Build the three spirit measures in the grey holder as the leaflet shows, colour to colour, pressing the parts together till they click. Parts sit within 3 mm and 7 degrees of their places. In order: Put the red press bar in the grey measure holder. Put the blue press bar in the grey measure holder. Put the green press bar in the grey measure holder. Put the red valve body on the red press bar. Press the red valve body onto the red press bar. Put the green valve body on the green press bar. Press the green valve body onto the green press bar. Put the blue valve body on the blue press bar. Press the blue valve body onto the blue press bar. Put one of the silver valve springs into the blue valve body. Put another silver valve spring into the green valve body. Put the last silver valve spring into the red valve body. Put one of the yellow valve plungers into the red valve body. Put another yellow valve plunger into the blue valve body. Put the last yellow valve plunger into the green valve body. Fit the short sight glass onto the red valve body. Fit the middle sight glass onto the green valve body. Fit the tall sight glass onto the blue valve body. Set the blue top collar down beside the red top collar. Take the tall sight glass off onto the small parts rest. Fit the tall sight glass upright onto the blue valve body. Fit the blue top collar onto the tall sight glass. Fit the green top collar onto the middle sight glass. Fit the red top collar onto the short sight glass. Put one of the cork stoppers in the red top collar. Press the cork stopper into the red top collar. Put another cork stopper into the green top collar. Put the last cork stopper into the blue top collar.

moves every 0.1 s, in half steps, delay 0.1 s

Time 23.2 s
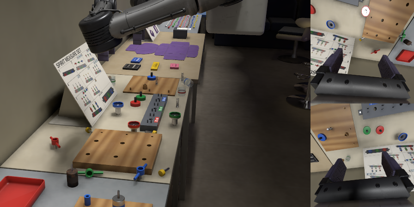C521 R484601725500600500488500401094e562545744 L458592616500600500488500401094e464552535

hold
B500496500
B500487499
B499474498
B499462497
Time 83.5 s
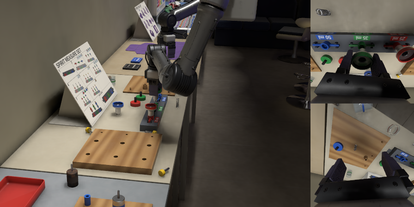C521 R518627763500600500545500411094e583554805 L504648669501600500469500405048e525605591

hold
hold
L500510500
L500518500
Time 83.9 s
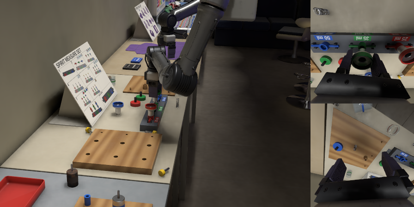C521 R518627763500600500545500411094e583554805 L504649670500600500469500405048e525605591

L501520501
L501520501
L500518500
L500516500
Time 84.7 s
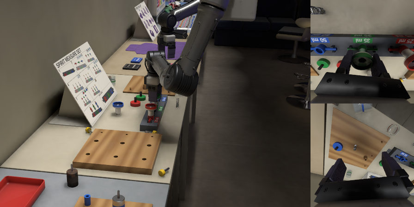C521 R518627763500600500545500411094e583554805 L504654670500600500469500405048e526605591

hold
hold
L501506499
L501500499499500499510
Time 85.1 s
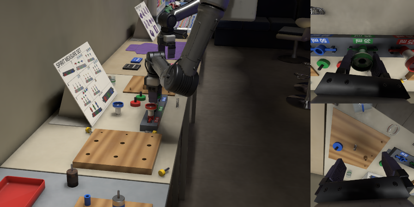C521 R518627763500600500545500411094e583554805 L504654670500600501469501405048e526605591

L501500499500500500509
L501500499500500500500
hold
hold
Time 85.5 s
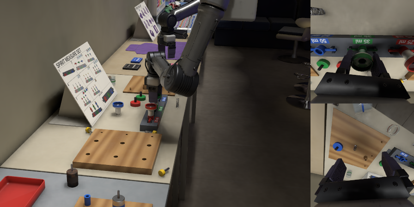C521 R518627763500600500545500411094e583554805 L504654670500600500469500405054e526605591

hold
hold
hold
L500486500
L500472500
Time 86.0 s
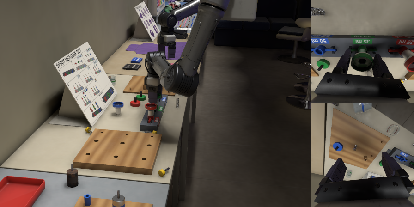C521 R518627764500600500545500411094e583554805 L504653670500600500469500405057e526605591

L500468500
L500472500
L500482500
hold
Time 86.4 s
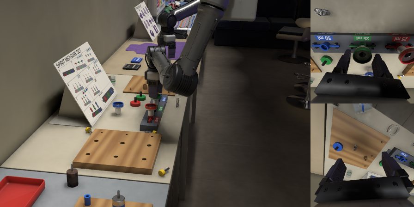C521 R518627764500600500545500411094e583554805 L504647670500600500469500405057e525605591

hold
L500500500500500500480
hold
hold
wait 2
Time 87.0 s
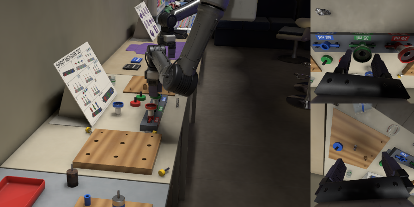C521 R518627763500600500545500411094e583554805 L504647670500600500469500405045e525605591

hold
L500502500
L500508500
L500516500
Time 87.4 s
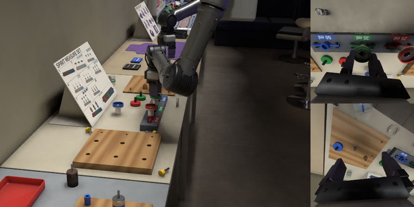C521 R518627763500600500545500411094e583554805 L504648669500600500469500405037e526605591

L500518500
L500522500
L500524500
L501520501
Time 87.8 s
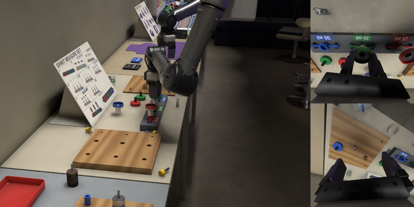C521 R518627763500600500545500411094e583554805 L504649670501600500469500405037e526605591

L503508500e496498496
L503496500
L500492500
L500494500
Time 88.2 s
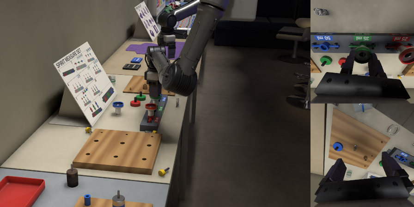C521 R518627763500600500545500411094e583554805 L504648670501600500469500405037e525605591

hold
hold
L487480499500498500534
L470464497500496500500
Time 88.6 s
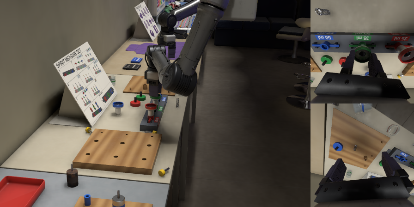C521 R518627764500600500545500411094e583553805 L504646669500600500469500405037e524604591

L436474495500490500500
L408496493500482500500
L392512492500480500500
L389518492500480500500
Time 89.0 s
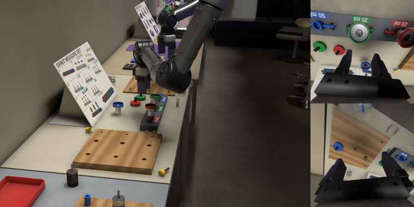C521 R518627763500600500545500411094e583554805 L486644668501600500480500402060e517602593

L395522492499482501500
L406524491499484501500
L429526493501488501500
L455526496501490501500
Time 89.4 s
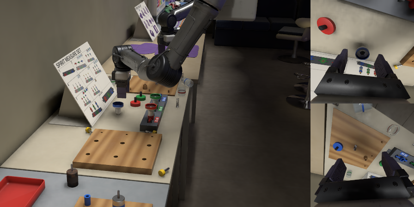C521 R518627764500600500545500411094e583554805 L466649666501600500492500400071e510598598

L480518498
hold
hold
hold
L500530500e499500504
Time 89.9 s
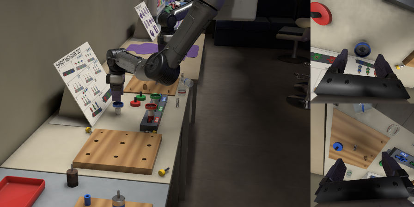C521 R518627763500600500545500411094e583554805 L463651666500600500494500400071e509598599

L500556500
L503554500
L503538500
L500520500
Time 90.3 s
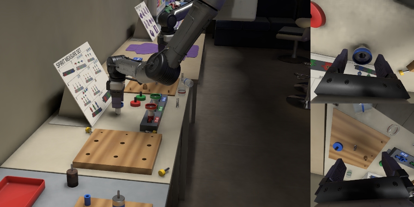C521 R518627764500600500545500411094e583554805 L463661666500600500494500400071e510598601

hold
hold
L500500500500500500460
L500502500500500500460
L500500500500500500460
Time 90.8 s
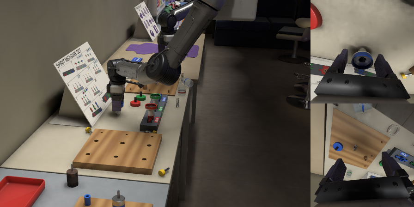C521 R518627763500600500545500411094e583554805 L463663666500600500494500400070e511598602

L500500500500500500460
L500500500500500500460
L500500500500500500460
L500500500500500500490
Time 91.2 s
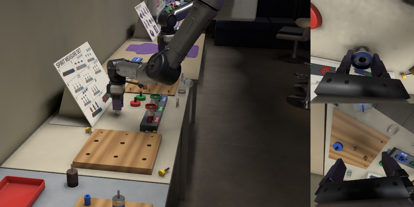C521 R518627763500600500545500411094e583554805 L463663666500600500494500400048e511598602

L500500500500500500490
L500500500500500500490
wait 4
L510476507
L525454518500502500500
L549452538500504500500
L575462557499504499500
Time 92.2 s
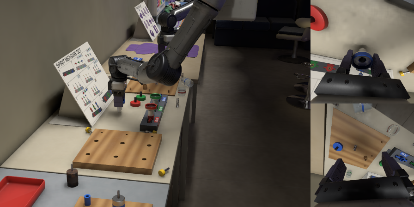C521 R518627763500600500545500411094e583554805 L467656668500600500493500400048e512599601

L591470570499504499500
L594476572500504500500e529514536
L592478571500506500500
L594478570500506500500
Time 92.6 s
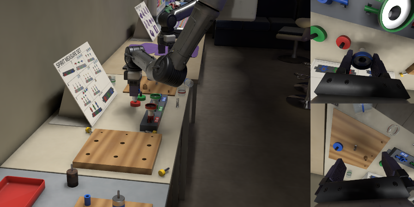C521 R518627764500600500545500411094e583554805 L486650683500600500490500400048e519603609

L592482568501504499500
L585488564501504499500
L564500549500504500500
L542512531
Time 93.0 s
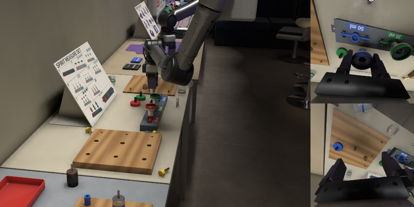C521 R518627764500600500545500411094e583554805 L505647698500600500487500401048e526604620

L520512514500502500500
hold
hold
hold
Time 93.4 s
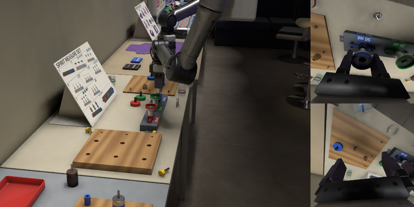C521 R518627763500600500545500411094e583554805 L509649701500600500485500401048e528605621

hold
L499508499
L499518499
L499522499
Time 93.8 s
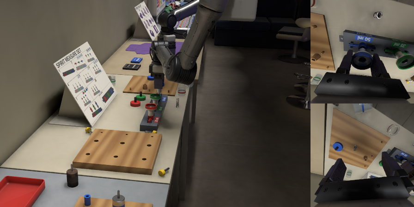C521 R518627764500600500545500411094e583554805 L509650700500600500485500401048e528605621

L500520500
L500518500
L500516500
L500518500
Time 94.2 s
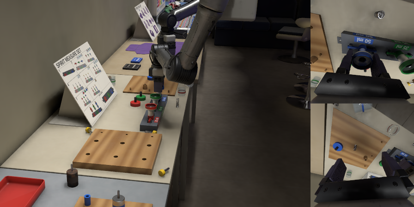C521 R518627763500600500545500411094e583553805 L509653700500600500485500401048e529605621

L501522499
hold
L504518498
hold
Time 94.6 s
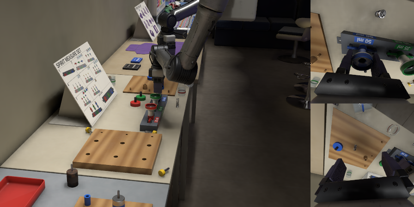C521 R518627763500600500545500411094e583554805 L508654701500600500486500401048e529605622

hold
L503508497
L503502497500500500510
L501500499500500500509
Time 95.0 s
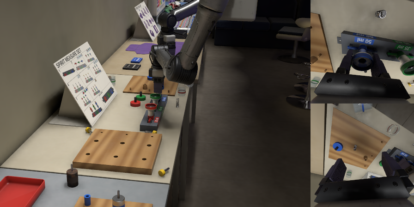C521 R518627764500600500545500411094e583554805 L508654701499600500485500401048e529605621

hold
hold
hold
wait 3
L501486499e491498497
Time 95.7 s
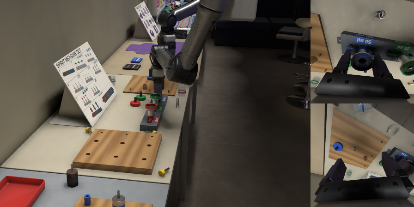C521 R518627764500600500545500411094e583554805 L509654700500600500485500401057e529605621

L501472499
L500468500
L500472500499500499500
L500484500
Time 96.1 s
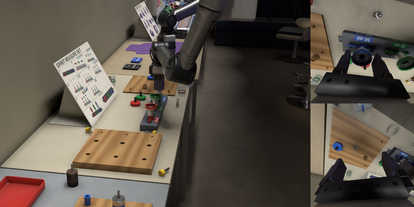C521 R518627763500600500545500411094e583554805 L509649700500600500485500401057e527604621

hold
hold
L501500501500500500480
hold
L500500500
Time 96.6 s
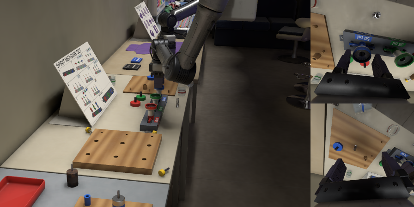C521 R518627764500600500545500411094e583554805 L509647700500600500485500401057e527604621

hold
hold
hold
L500504500
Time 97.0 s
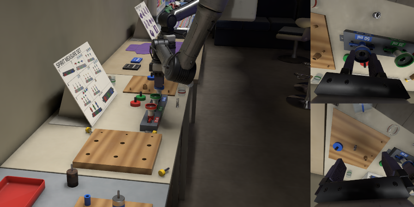C521 R518627763500600500545500411094e583554805 L509647700500600500485500401037e527604621

L500512500
L500518500
L500520500
L500524500
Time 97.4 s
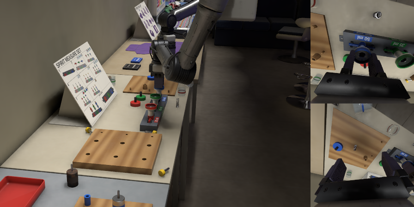C521 R518627763500600500545500411094e583554805 L509648700500600500485500401037e527604621

hold
L500514500
L500500500
L500494500
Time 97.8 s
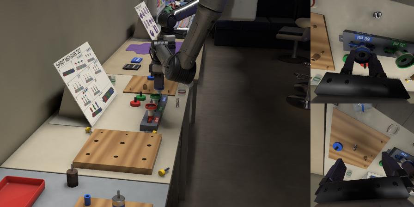C521 R518627763500600500545500411094e583554805 L509649700500600499485499401037e527604621

L500494500
L500496500
hold
hold
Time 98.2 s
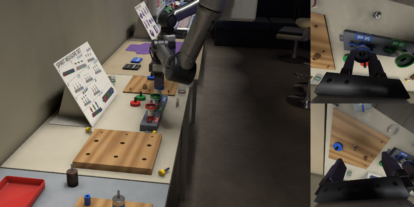C521 R518627764500600500545500411094e583554805 L509648700500600500485500401037e527604621

L513478495500508500500
L531460488500518500500
L563470471500538500500
L589492461500556500500e504508452
